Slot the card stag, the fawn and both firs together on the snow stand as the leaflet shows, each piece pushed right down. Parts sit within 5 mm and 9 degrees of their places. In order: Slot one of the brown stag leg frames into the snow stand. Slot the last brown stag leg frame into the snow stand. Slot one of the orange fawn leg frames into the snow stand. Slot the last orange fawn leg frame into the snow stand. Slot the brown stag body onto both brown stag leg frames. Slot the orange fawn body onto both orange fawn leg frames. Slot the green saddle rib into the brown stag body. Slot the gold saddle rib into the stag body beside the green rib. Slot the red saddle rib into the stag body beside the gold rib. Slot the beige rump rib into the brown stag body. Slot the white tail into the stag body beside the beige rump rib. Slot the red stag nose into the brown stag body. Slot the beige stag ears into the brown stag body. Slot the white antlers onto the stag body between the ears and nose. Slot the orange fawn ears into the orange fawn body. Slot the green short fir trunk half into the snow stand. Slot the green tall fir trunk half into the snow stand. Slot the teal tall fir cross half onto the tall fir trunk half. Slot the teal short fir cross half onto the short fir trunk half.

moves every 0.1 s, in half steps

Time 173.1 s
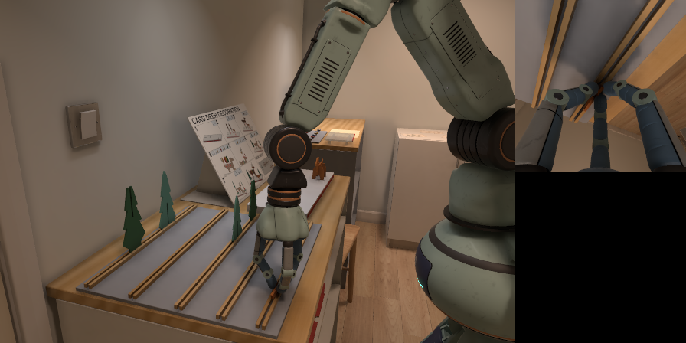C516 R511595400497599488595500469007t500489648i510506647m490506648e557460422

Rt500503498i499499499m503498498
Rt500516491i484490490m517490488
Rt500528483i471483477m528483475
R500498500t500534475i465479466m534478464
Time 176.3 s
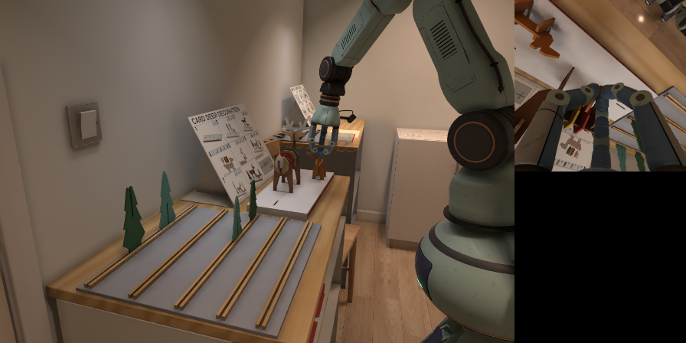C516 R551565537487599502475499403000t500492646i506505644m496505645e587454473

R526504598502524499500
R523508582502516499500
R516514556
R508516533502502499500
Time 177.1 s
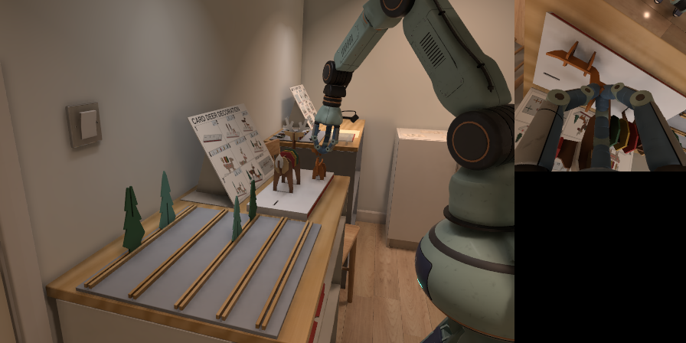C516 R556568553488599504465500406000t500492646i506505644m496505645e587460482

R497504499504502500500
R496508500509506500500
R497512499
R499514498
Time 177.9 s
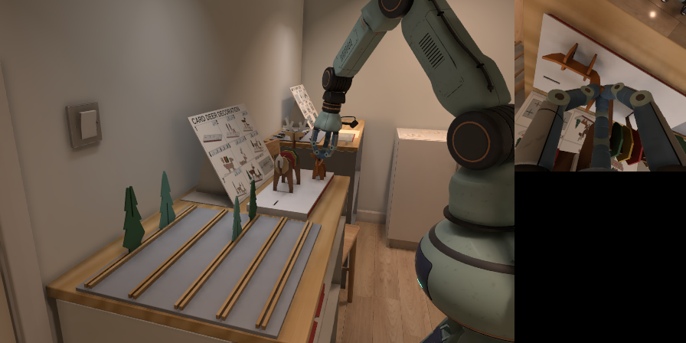C516 R555573553488599508462503407000t500492646i506505644m496505645e586461482

R500500500
hold
Rt500525483i474484477m527482475
Rt500509495i490494494m510493493
Rt500499500i501500500m499500500
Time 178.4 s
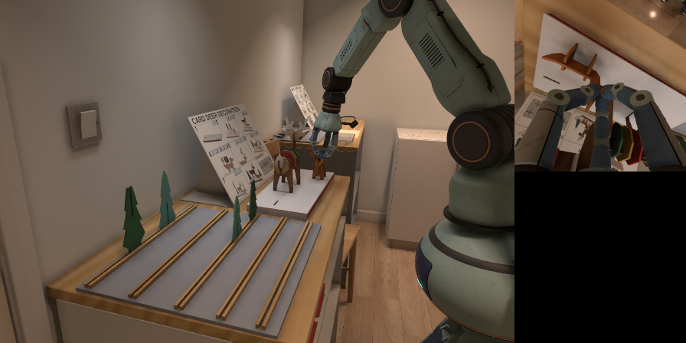C516 R555573553488599508462503407000t500491646i506505645m495505645e586461482

Rt500497500i502501500m498502500
Rt500496500i504502500m496502500
Rt500493499i506502500m492503500
Rt500493499i506502501
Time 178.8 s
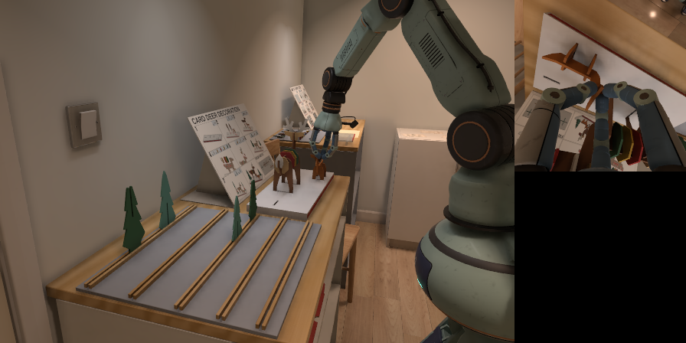C516 R555573553488599508462503407010t500486647i510507645m491508646e586461482

Rt500496500m494501501
Ri503501502
Ri502501501
Rm499500500
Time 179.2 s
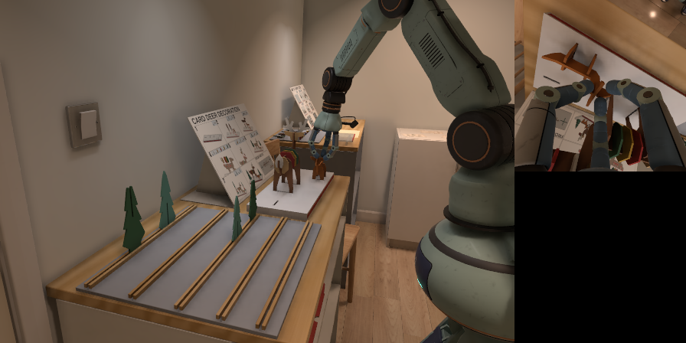C516 R555573553488599508462503407019t500482646i515509647m486509646e586461482

hold
hold
R500494500501500502500t500505500i496497500m504498500
R500490500502500504500
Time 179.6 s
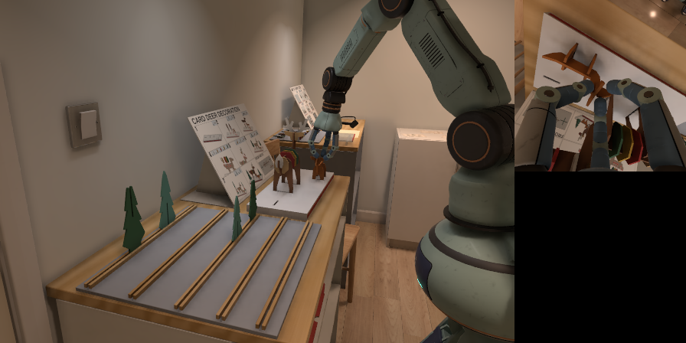C516 R555572553488599509462503407018t500483647i515509647m486508646e586460482

R501492502504500509500t500505500i496497500m504498500
R500498504505500515500t500505500i495497500m504497500
R501500506506500519500t500505500i495497500m504497500
R501502506506500519500t500505500i495497500m504497500
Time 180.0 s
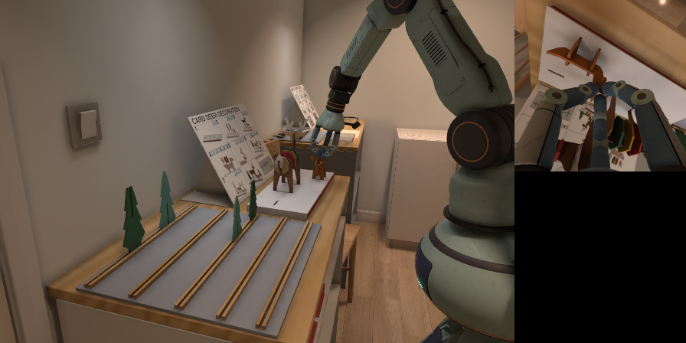C516 R555571554478597512462503408005t500490647i509505647m490505647e588459481

R502500505507500515500t500505500i495497500m505497500
R502500504505500511500t500505500i496498500m505498500
Rt500504498i493496496m506497497
R501504502i495496496m505497496
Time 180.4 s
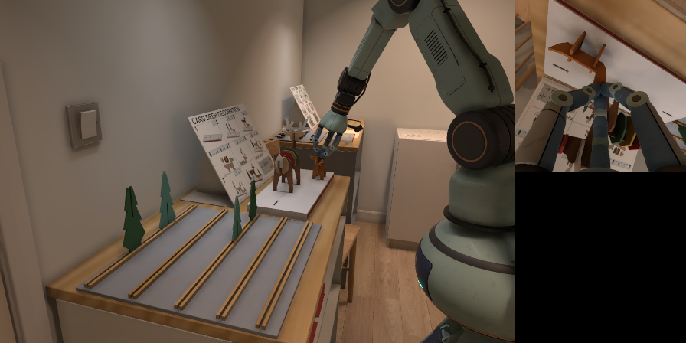C516 R555571555470594515462503408000t500493648i507504648m493504648e590458481

Rt500505497i493495496m507496496
hold
R498502501i493495497m506496497
Rt500505498
hold
R501502502
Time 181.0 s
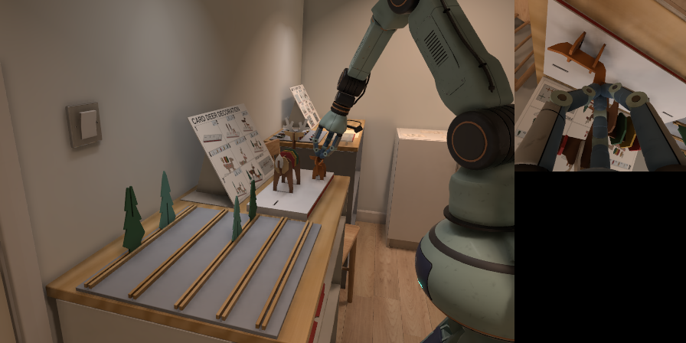C516 R555572555470594515462503408000t500493647i506504648m493504647e590458481

hold
hold
R500490500i494495496
R497476497t500501499i498497498m502499498
R487466482500504500500t500493499i505502498m495503499
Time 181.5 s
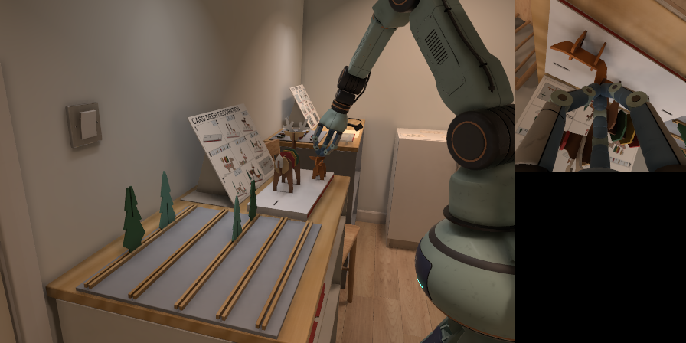C516 R554569555470594515462503408000t500493647i506504648m493504647e590457480

R475464463499512498500t500489499i510505499m491505499
R464468450498520496500t500490500m491505500
R458474446496528495500m494504501
R456480445495534494500
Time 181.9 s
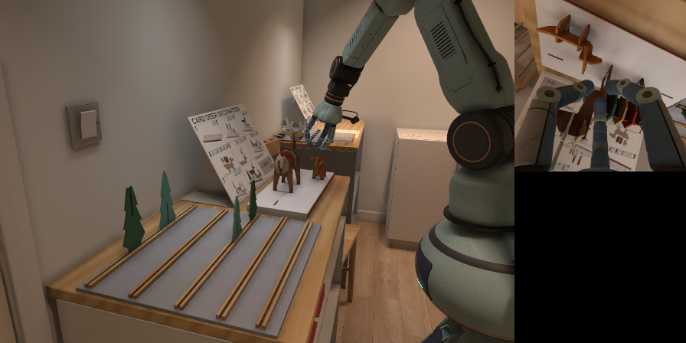C516 R547562545474595518448502414019t500482647i515508647m485509646e589452469

R453484444495534494500i501501500
R451484441493536494500
R455486443493536494500
R452488442491536495500
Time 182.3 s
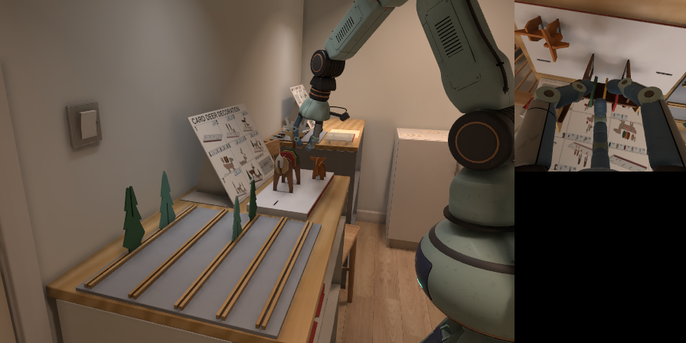C516 R538559533484597520428503431021t500481647i516509647m484509647e586449461

R450490443491536495500
R452492442491536495500
R452492442492538497500
R453494444492538497500
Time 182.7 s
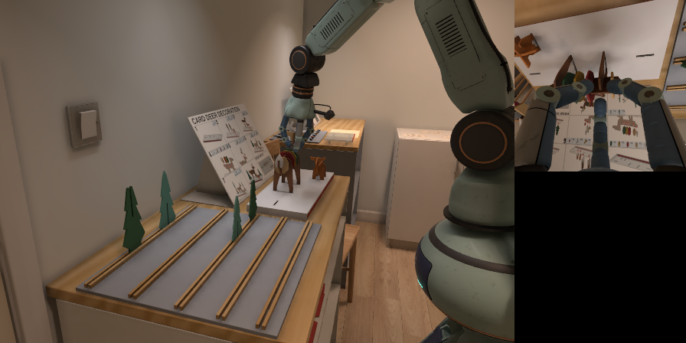C516 R526557518494598517410502457021t500481647i516509647m484509647e581450456

R452496442490536498500
R453496444491536500500
R452498442491536500500
R453500444491536500500
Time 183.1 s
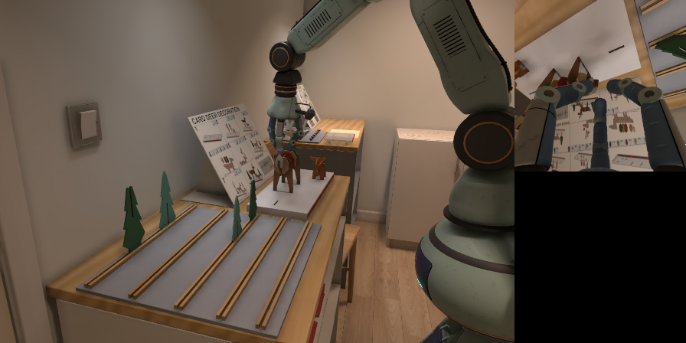C516 R517556507499599513402501480021t500481647i516509647m484509647e577451454

R453502444489536500500
R455504443489536500500
R455506443489534500500
R456508445492534501500
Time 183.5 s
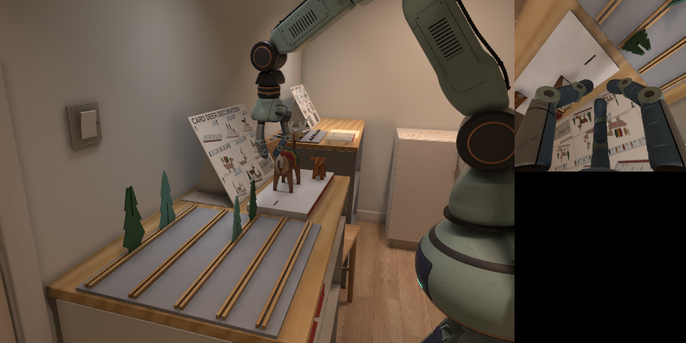C516 R507557495502600506400501507021t500481647i516509647m484509647e572453453

R457514447493534503500
R457522449493530503500
R463528451495522502500
R474530466496512502500
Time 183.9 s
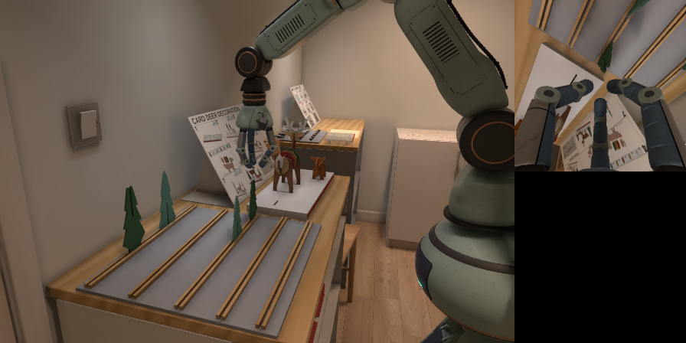C516 R498561483501600501404501529021t500481647i516509647m484509647e566457452

R488526483496506502500
R497516493
hold
hold
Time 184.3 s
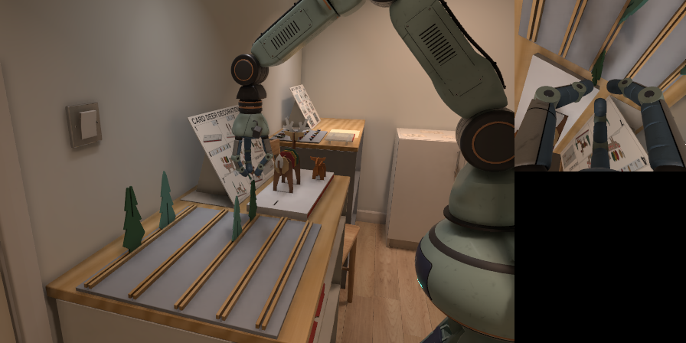C516 R496565481501600500405501532021t500481647i516509647m484509647e564458452

hold
R503512501
R506526499
R505536498
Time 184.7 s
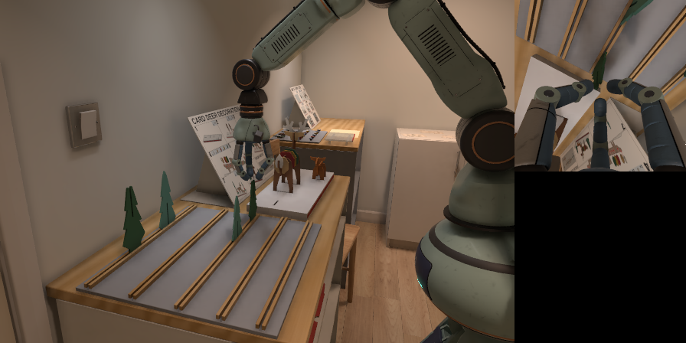C516 R497568481500600500405501531021t500481647i516509647m484509647e563459452

R502542499t500506500i496498500m505497500
R500540500
R500532500501500502500t500506500i496497500m505497500
R502518499t500506500i495497500m505497500
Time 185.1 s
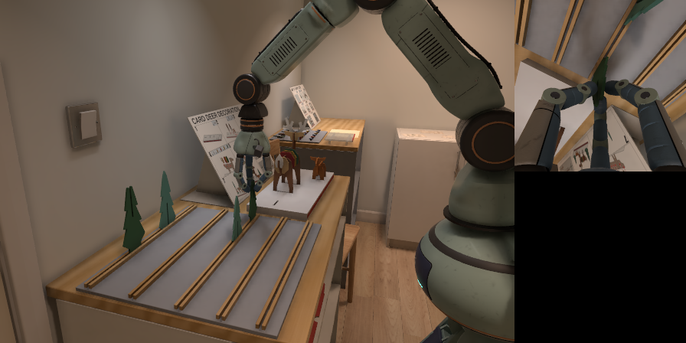C516 R497576481500600500405500531011t500488647i512507647m489507647e560461453

Rt500505500m505497500
R500500500t500501500i495497500m506497500
Ri500500499m506496499
Rt500514492i485491490m516490489
